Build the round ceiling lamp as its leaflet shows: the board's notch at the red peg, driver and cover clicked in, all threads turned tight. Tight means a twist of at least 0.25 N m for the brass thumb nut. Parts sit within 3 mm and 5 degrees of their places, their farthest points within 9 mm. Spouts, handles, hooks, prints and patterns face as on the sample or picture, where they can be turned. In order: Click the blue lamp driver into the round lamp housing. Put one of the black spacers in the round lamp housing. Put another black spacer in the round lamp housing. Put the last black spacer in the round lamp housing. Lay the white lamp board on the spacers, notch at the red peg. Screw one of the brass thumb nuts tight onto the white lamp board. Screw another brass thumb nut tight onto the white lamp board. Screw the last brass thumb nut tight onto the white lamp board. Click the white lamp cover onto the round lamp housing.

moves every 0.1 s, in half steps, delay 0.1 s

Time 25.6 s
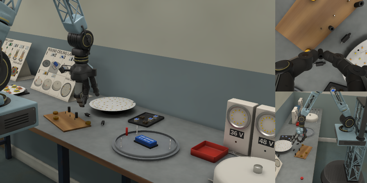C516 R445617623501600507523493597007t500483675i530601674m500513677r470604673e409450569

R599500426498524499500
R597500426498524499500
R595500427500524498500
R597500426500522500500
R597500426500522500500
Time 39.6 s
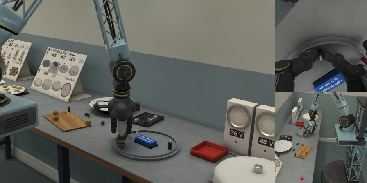C516 R488634558500600508495492600007t500483675i530594676m500513678r470594677e452456533

Rt500508497m500488495
Rt500503499m500496498
Rt500499500m500501500
hold
Rt500499500
Rt500499500m500501500
Rt500497500m500503500
Rt500492500i500510495m500509500r500510495
Ri500519489m500508500r500517491
Rt500496500i500520488m500505500r500520487
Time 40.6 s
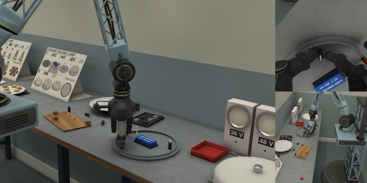C516 R489634558500600508495492600019t500477675i530599674m500520678r470599675e452456533

R498496500t500497500i500518488r500521486
R498478500t500498501i500513491r500518486e478486503
R497456503i500508494r500515488
R487436516500498500500t500500501i500504497r500506495
R477430533500496500500t500501500
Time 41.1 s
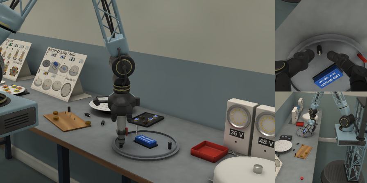C516 R488628558500600508495492600026t500474676i530623658m500523678r470625656e448453533

R458444562498490500500i500501499
R441466587499484502500r500499501
R432482599500478502500
R430486600500476500500i500502498
R430490600500474500500
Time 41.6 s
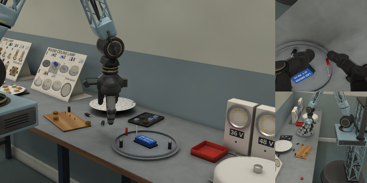C516 R474616578499600507482493598025t500474676i530623658m500523678r470625657e431446538

R431494604500474502500
R431498602500474502500
R429500602500476502500
R431502602502476500500
R432502599502474500500
